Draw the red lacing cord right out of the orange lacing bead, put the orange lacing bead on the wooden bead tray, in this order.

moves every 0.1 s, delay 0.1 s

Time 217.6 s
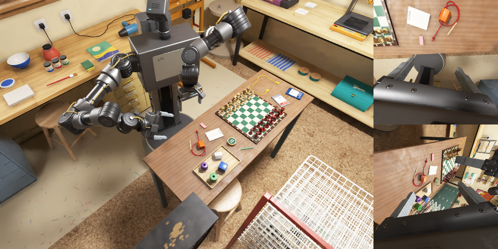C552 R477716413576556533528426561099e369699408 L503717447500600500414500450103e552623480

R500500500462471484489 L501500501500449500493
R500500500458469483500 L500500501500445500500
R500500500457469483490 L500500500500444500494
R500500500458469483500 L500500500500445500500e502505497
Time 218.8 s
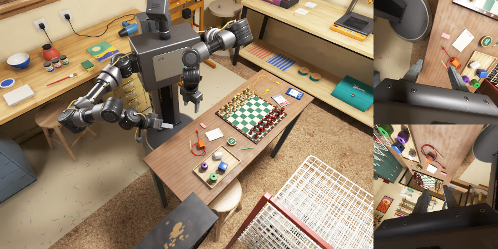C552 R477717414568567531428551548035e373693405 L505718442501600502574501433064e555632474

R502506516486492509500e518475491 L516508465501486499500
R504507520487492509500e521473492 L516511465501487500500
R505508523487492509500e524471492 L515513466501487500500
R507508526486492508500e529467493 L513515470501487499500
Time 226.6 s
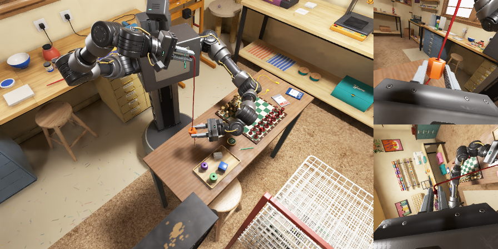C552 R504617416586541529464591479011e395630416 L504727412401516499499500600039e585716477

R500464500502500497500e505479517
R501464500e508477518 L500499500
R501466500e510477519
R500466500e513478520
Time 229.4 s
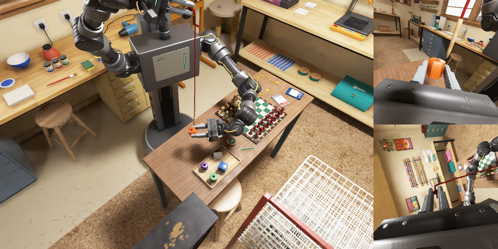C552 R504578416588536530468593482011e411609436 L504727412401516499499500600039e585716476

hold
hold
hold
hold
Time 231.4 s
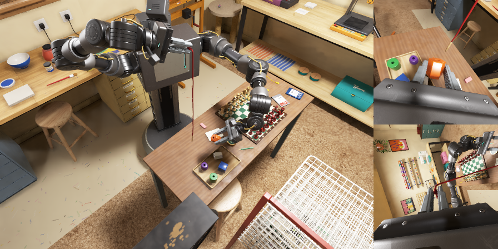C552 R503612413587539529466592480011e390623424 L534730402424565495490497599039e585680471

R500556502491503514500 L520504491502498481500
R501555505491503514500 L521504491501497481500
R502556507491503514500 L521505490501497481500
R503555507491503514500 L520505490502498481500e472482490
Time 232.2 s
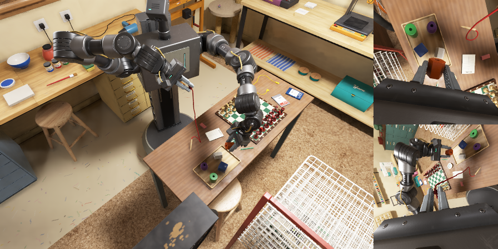C552 R504659417567574506433564463011e393617429 L551735395468595496482498598039e564663462

R504554506491503514500 L504528498501498488500
R503554507491503514500 L501531499500500493500
R503553507491503513500 L501525501500500498500
R503553508491503513500 L500516501
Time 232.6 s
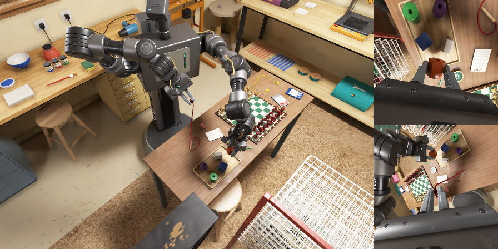C552 R505683419551586493420544459011e406613430 L554746394486599497479500598039e559668459

R503553508491503513500e551497506 L500508500
R503552507491503513500e555500508 L499502500
R502553507491503513500e560506508
R503552507492503512500e562511508
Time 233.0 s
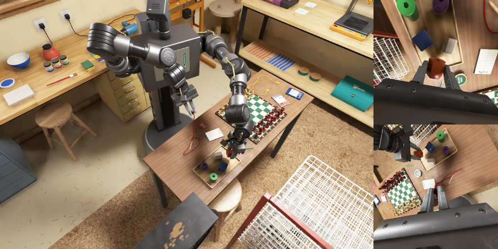C552 R506706422534592479412523458011e427613432 L554750394486599497479500598039e559671458

R503552507493503511500e561517508
R503552506493502509500
R503553507495501506500
R502551506498501503500e538537490
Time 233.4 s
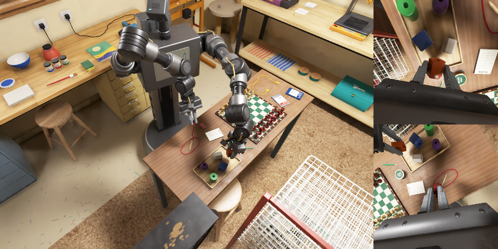C552 R508728425518593468408503460011e453620436 L554750394486599497479500598039e559671459

R502547506e526544479
R501541505e518545476
R501529504499500500500e512533484
R501518503e509520493
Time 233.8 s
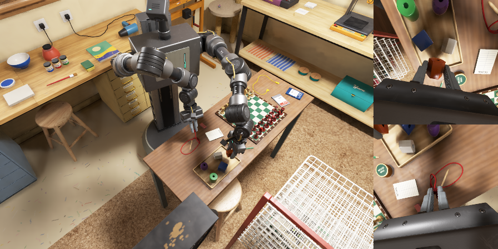C552 R508748427514593466408500461011e465637429 L554750394486599497479500598039e559670459

R501508502e505508498
Re502501500
hold
hold
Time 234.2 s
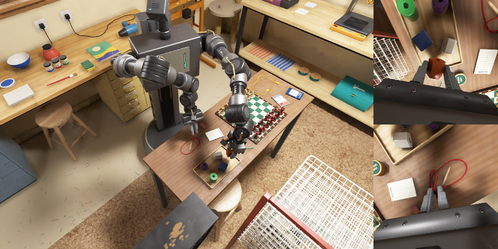C552 R509753428514593465408500461011e468643427 L554750394486599497479500598039e559670459

R500505504e501509495 L500506500
R501511509e505519493 L500513500
R502517512e511522496 L500520499
R503519513e513524498 L500522499
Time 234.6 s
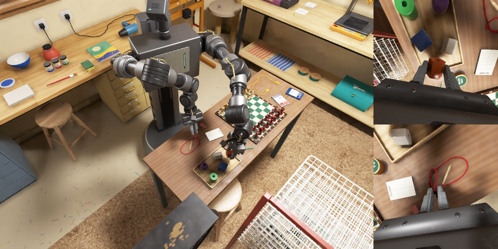C552 R509756430514593465408500461011e469646426 L554753394486599497479500598039e559672458

R502518513e510526495 L500520500
R501514511 L500516501
R501510508 L500511500
R501507505500500500515 L500508500500500500510
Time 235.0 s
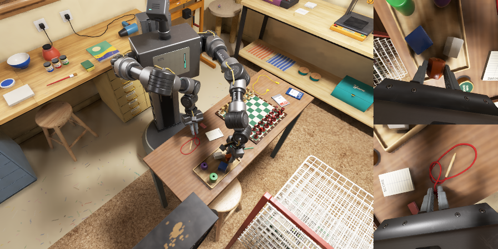C552 R510763435514593465408500461011e473656425 L554761393486599497479500598039e559678458

R500503503 L500504500500500500509
hold
hold
R500500500
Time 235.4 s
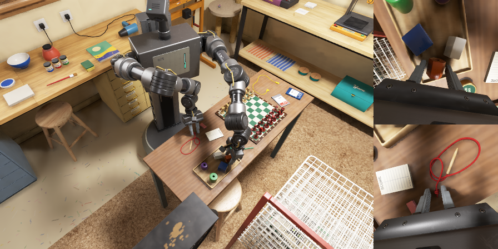C552 R510765436514593465408500461026e475658425 L554763393486599497479500598049e559679457

hold
hold
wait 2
R499495502 L500495501
R498489504 L501488501
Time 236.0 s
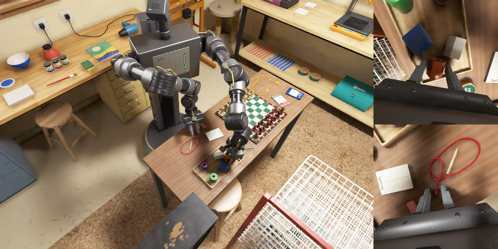C552 R510765436514593465408500461026e475658425 L554763393486599497479500598048e559679457

R497482507 L501480501
R497476509 L501475501
R496470511 L500468502
R495464512 L499462504
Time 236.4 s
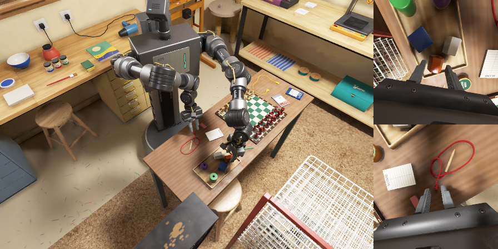C552 R509758439514593465408500461026e474651427 L554756394486599497479500598048e560674458

R494459512 L497457506
R493456512 L495454509
R494459511e482464513 L494457509e502467510
R495464509e483469513 L494464508e500468510
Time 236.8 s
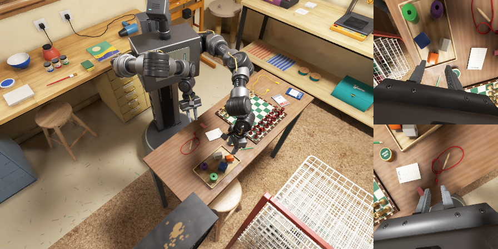C552 R506741444515593465408500461026e468637431 L553738396486599497479500598048e561662461

R496474506e486478509 L496475507
R498483504 L498483504
R499492501 L499492502
R500497500
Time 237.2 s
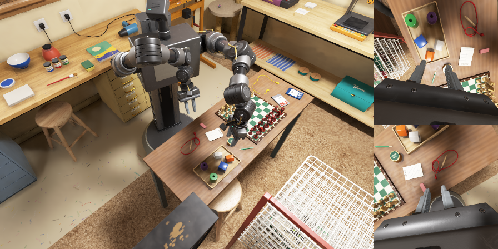C552 R504729447515593465408500461026e462627436 L551726399486599497479500598048e561652465

R500500500
hold
hold
hold
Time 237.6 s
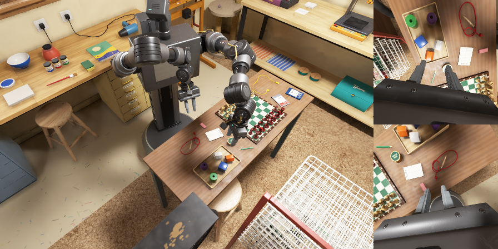C552 R504728447514593465408500461026e462627436 L551726399486599497479500598048e561652465

hold
hold
hold
hold
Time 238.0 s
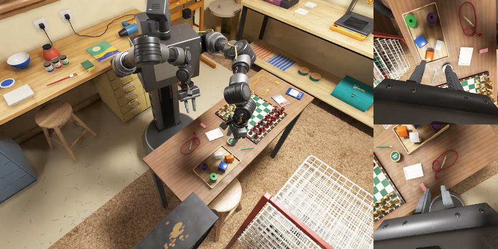C552 R504728447514593465408500461026e462627436 L551726399486599497479500598048e561652465

done
